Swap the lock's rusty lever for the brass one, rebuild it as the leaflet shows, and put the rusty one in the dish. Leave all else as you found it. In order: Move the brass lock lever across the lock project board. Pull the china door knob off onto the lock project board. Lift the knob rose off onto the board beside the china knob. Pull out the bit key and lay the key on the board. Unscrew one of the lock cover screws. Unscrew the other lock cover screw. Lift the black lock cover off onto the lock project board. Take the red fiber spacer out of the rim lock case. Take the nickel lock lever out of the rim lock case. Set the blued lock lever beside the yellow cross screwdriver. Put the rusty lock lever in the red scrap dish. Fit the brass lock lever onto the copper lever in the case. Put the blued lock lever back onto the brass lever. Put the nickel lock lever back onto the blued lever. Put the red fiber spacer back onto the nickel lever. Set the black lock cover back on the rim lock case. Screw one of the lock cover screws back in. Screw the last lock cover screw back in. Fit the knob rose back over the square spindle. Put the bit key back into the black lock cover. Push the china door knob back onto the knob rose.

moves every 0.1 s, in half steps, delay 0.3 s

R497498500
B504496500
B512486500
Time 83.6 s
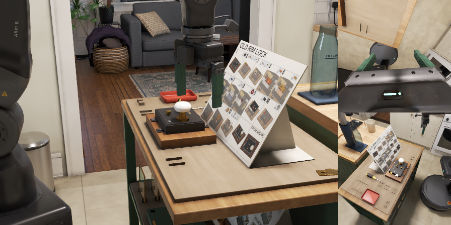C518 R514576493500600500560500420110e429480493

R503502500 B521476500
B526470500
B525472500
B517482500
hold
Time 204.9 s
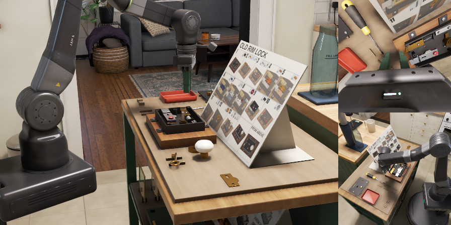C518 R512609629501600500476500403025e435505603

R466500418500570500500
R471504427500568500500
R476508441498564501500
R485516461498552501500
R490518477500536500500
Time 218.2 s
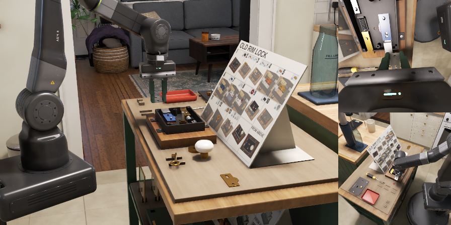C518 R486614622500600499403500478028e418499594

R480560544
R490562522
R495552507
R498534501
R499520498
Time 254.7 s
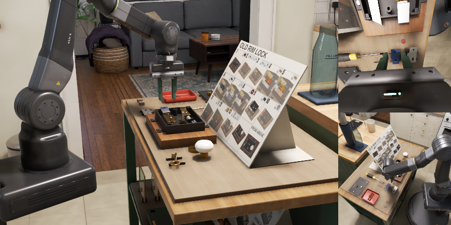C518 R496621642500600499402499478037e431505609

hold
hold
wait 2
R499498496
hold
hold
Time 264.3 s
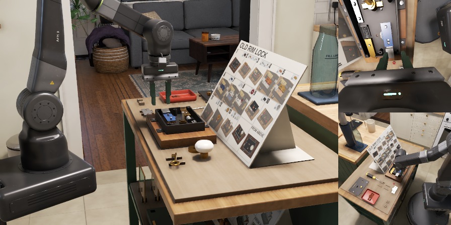C518 R488614617500600499402500479037e418499594

R468532564
R480538541
R492536518
R498522504
hold
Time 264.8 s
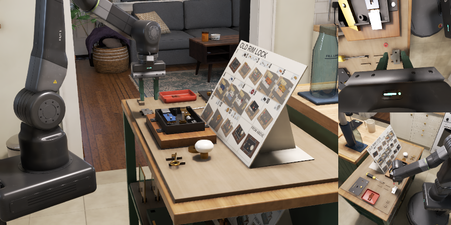C518 R479619637500600499402500478037e420501602

hold
hold
hold
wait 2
R499514498
R499528498
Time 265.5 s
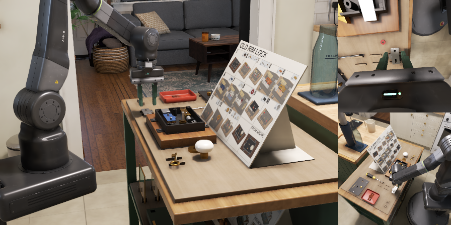C518 R478623639499600500402499478037e421501603

R499532498
R499528498500498497500
R499522498
R499514498500500500500
hold
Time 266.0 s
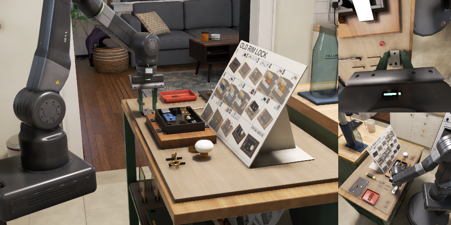C518 R478630639500600500403500478037e424503607

hold
hold
R499500498500500500493
hold
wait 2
R499498498502500499493
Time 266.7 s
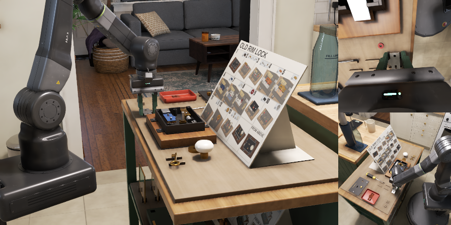C518 R478632638500600500403500478037e426503608

hold
R500498500500500500500
R500500500
R499500498500500500493
R499498498500500500504
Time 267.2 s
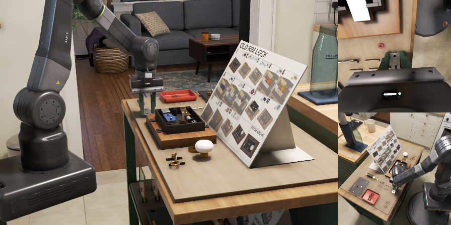C518 R478631638500600500403500478028e425503608

hold
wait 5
R499478498
R500456497
R504434489
R509424477
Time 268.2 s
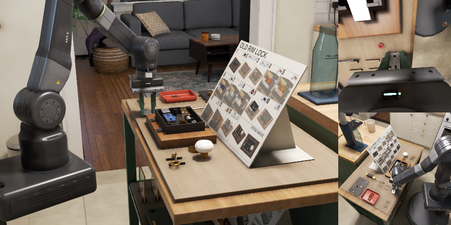C518 R478631638500600500403500478028e424503607

R522432452
R534454429
R542478414
R544492410
R542500408
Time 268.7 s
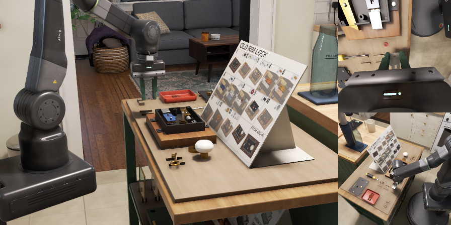C518 R482614631500600500403500478028e417499595

R542502408
R544506410
R540512415
R529520441
R515524466
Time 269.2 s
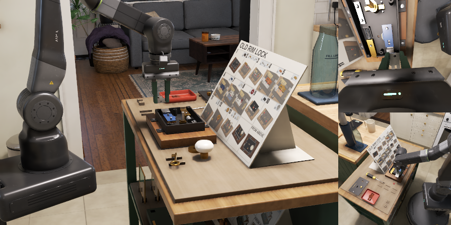C518 R494612606500600501403500478028e421499590

R505516485
hold
R498500501
hold
hold
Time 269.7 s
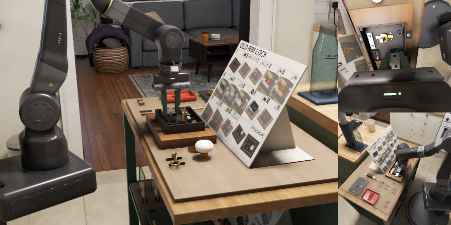C518 R499617594500600500403500478028e426501590

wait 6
R499508498
R497516500
R498516501
R498512501
R499512498
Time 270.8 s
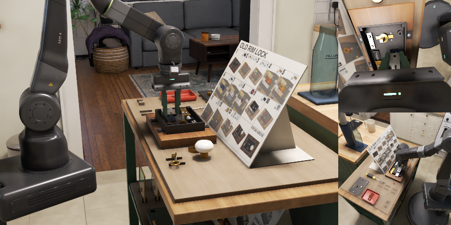C518 R499618594500600500403500478028e428501590

R499510498
hold
R498500501
hold
hold
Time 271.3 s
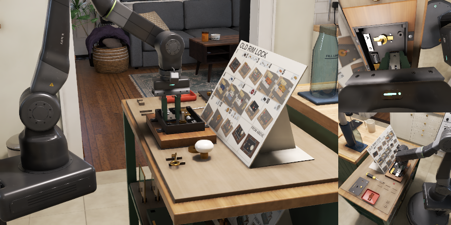C518 R499622594500600500403500478028e430502591

R497500500500500500510
R497500500500500500505
hold
R500498500
hold
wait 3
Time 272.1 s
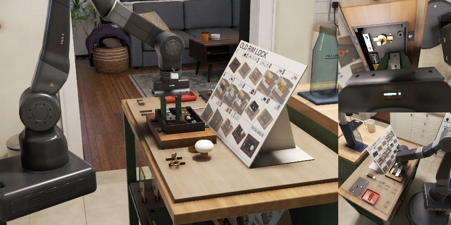C518 R499622595500600500403500478033e430502591

R497482500
R497468505
R489464533
R481470567500500500493
R475480587
R472492596
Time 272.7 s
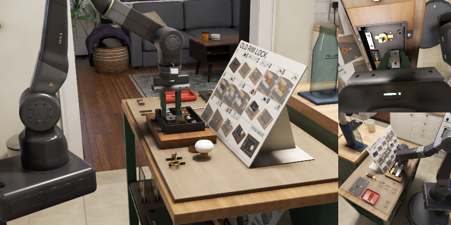C518 R498617597500600500403500478033e426500590

R471500599
R473508597
R475524587
R480540572
R488546544
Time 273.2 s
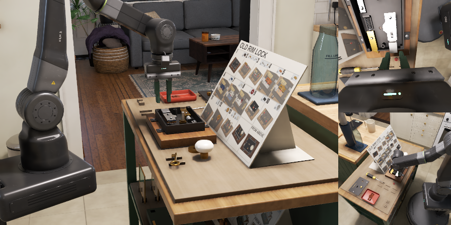C518 R491615623500600499403500478026e422500597

R494542518
R497524503
hold
hold
hold
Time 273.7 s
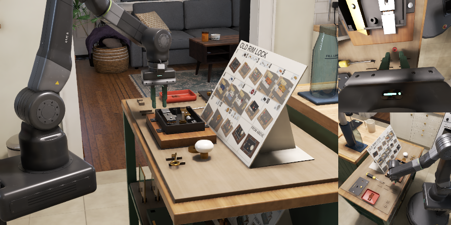C518 R489625634500600499403500478026e427503604

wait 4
R498514501
R498530501
R499534498
R499528498
R499522498
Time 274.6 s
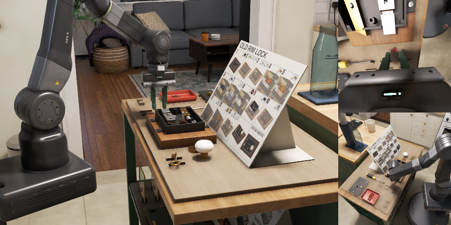C518 R489627634500600500403500478026e429504606

R499514498
R499506498
hold
hold
R500498500500500500496
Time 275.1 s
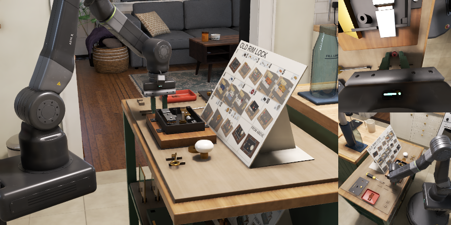C518 R489633634500600500403500478026e432505609

hold
R499500498
hold
hold
R497498500500500500496
hold
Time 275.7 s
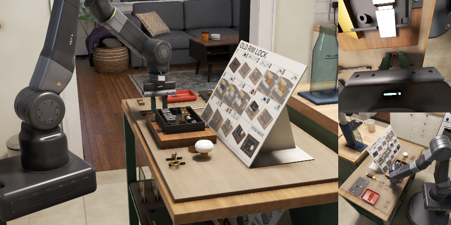C518 R489633634500600500403500478021e432506609

R500500500500500500496
hold
R499500498500500500496
hold
hold
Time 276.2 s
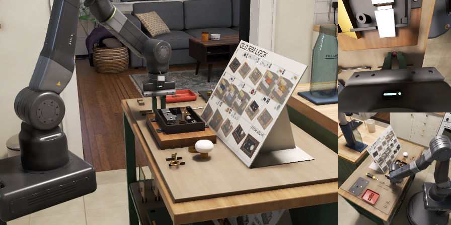C518 R489633634500600500403500478015e432506609

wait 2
R500488500
R500474500
R499460498
R499450496
R503436485
R507426468
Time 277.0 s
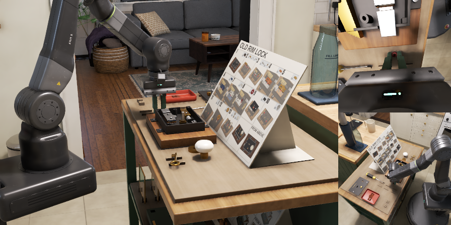C518 R489630634500600500403500478015e429504606

R514442440
R523466417
R526486404
R526496401
R526504404
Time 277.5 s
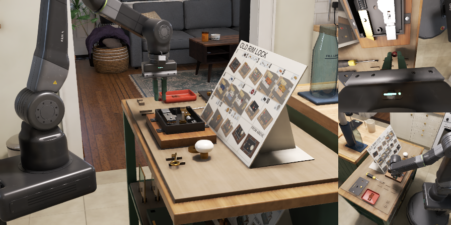C518 R491614624500600500403500478015e422500596

R524510408
R516520433
R509524461
R503518485
R499506496500500500500
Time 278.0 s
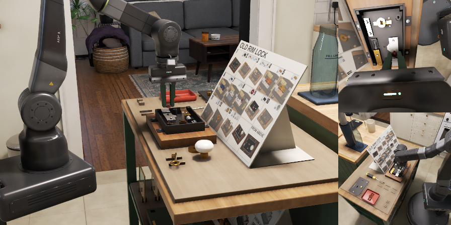C518 R498614599500600500403500478015e425500590

hold
R500498500
hold
hold
hold
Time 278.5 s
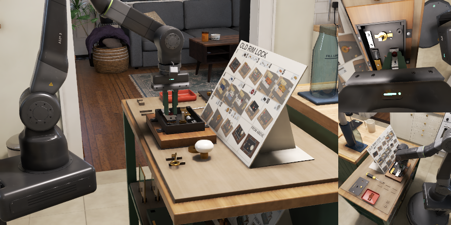C518 R499617595500600500403500478015e427501590

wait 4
R498508501
R498518501
R500518500
R499512498
R499506498
hold
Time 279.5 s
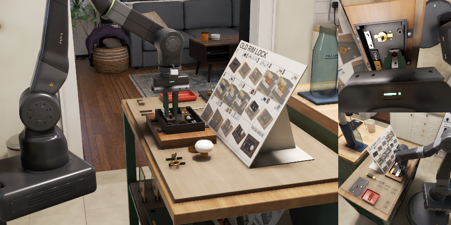C518 R499620596500600500403500478015e429501591

hold
R497500500500500500510
hold
hold
R500500500
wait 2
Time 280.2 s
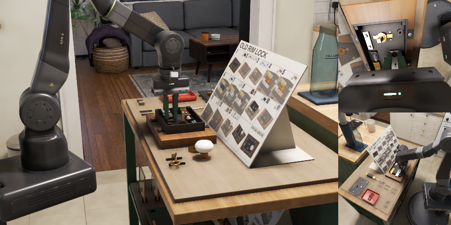C518 R499621595500600500403500478025e429501591

hold
R497486500500490500500
R500472503500478500500
R508464525499472498500
R516466547500464500505
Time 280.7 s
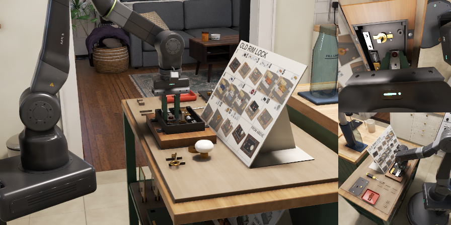C518 R499620595499600500403500475025e429501591

R522478563500450500500
R527490572500436500500
R529498580500428500500
R532498586500426500500
R533500588501426502500
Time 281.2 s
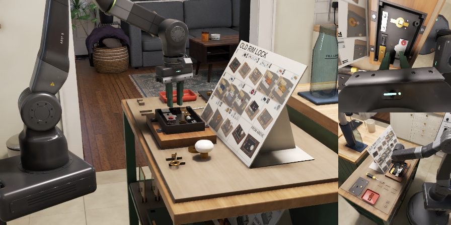C518 R504613608500600499422500437030e429502594

R533500588503426500500
R532500586502428499500
R532498586502428499500
R532498586500426500500
R533500588500426500500
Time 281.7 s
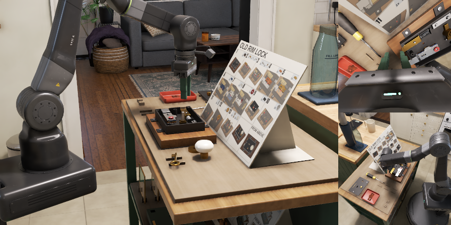C518 R513613632500600500481500402030e439507606

R532500589502428499500
R532498586503428500500
R532498586501426502500
R533500588500426500500
R532500586502428499500
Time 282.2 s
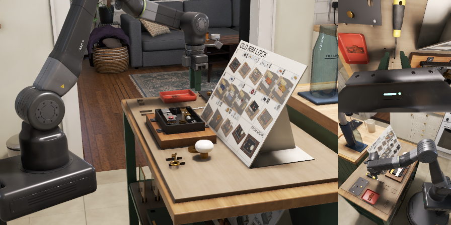C518 R523613656500600500549500413030e448515619

R531500585502428499500
R528504579502426499500
R526512567502426499500
R520524554500428500500
R515534542500432500500
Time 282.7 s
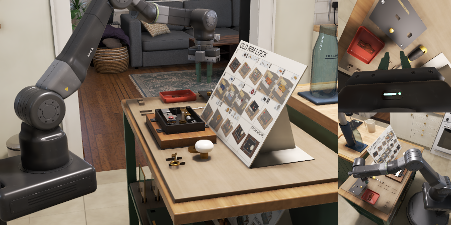C518 R532614680500600499594500465030e457529633

R510536523502446499500
R504530507502462499500
R498514501502480499500
hold
R499498498
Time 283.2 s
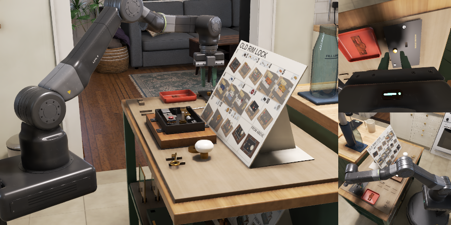C518 R536622690500600500598500520030e461538641

hold
hold
hold
hold
R500498497
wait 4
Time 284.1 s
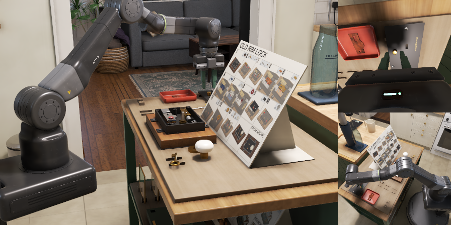C518 R536623690500600500597500523030e461538641

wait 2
R499512498
R497526497
R497528497
R499522498500502500500
R499516498
R499512498
hold
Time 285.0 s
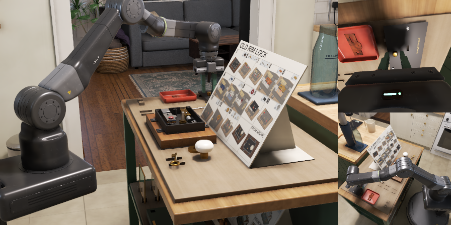C518 R536628689500600500597500522030e462540641

hold
hold
R499498498501500502470
hold
hold
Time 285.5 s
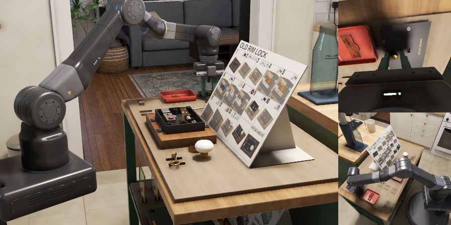C518 R536630689500600500598500522030e463540642

hold
hold
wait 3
R499474498
R499446498
R490418495
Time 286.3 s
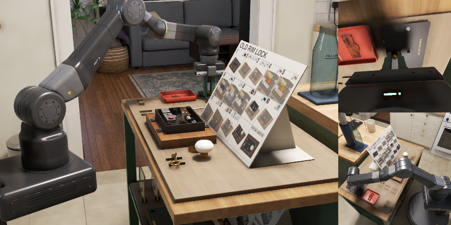C518 R536630689499600500598500522015e463540642

R480406489
R454418477
R427442465
R412468457
R412486449
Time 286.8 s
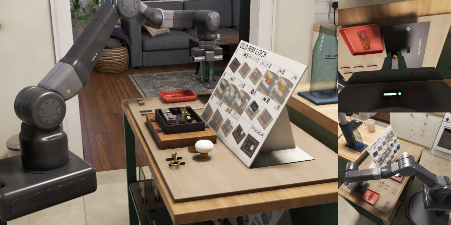C518 R531612687499600500598501522015e456531636

R417494437
R426494426
R441494413
R457496405
R471496399
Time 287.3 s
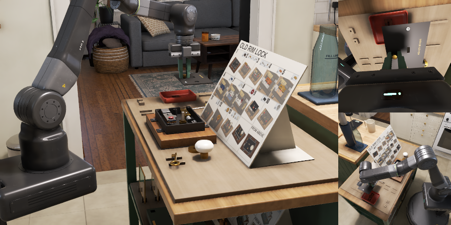C518 R508608672499600500598501522015e439513622

R482496397
R488496394
R491496394
R492496393
R494496395
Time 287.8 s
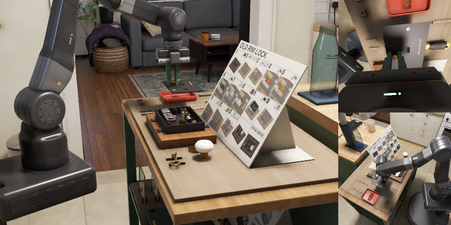C518 R500609645499600501598501522015e430504606

R492496396
R491496394
R492496396
R492494402
R494494423
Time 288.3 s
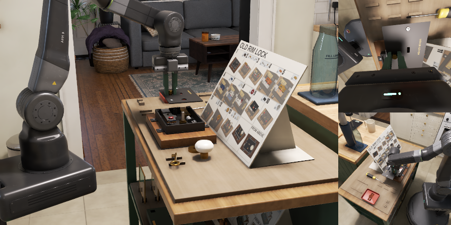C518 R498609616499600501598501522015e423500594

R497496447
R499498474
R499496493
hold
hold
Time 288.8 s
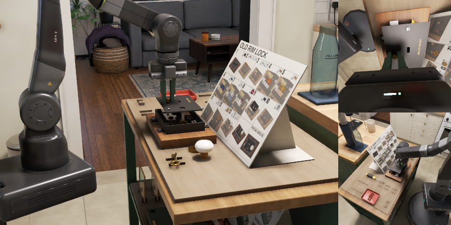C518 R497609598499600500598501522015e420499589

hold
R497496500500500497500
hold
hold
hold
hold
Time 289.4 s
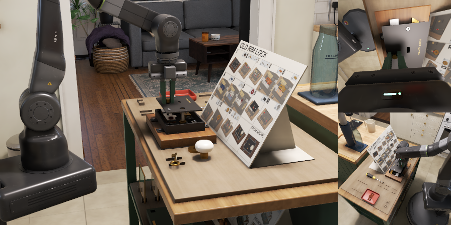C518 R496609598500600500598500522015e420499589

hold
hold
R500496503
hold
hold
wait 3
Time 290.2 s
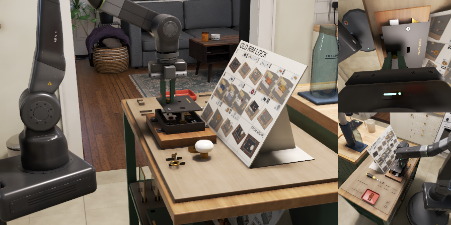C518 R497609598500600500598500522015e420499589

hold
R497512497500500500500
R498528494500500503500
R499532496
R497526497
R497516497500500500500
R500508497
hold
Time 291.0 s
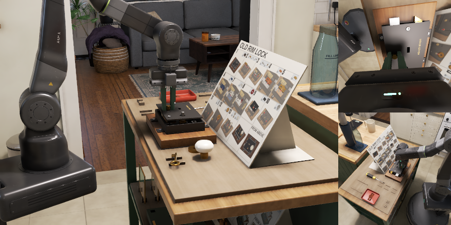C518 R496616597498600500598502522015e425500590

R502498499
R502498499
R502500499500500497500
hold
R498500501499500496500
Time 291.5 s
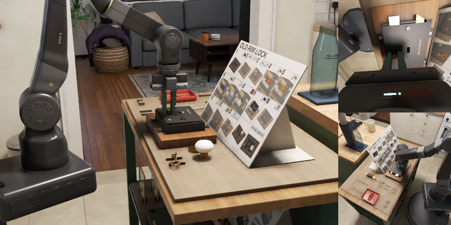C518 R497617597497600500598503522015e427501590

hold
R497500503
hold
R496498501
hold
